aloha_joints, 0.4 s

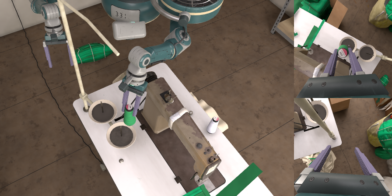R joints 31 64 -20 131 -109 95 26, 326 -237 270, 35 14 -93, 38 -92 0, 80. L joints 85 16 -57 57 -121 95 22, 517 128 334, 34 -7 -94, -19 -98 0, 33. Torso joints 616. Camera 1067 298 1268, -55 -11 -83, -24 97 4
[1.487, 0.274, -0.998, 0.994, -2.105, 1.651, 0.385, 0.41, 0.549, 1.118, -0.348, 2.289, -1.894, 1.658, 0.446, 1.00, 0.616]

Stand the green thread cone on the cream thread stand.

[1.498, 0.123, -1.033, 0.789, -2.138, 1.548, 0.355, 0.25, 0.548, 1.119, -0.347, 2.288, -1.893, 1.657, 0.445, 1.00, 0.616]
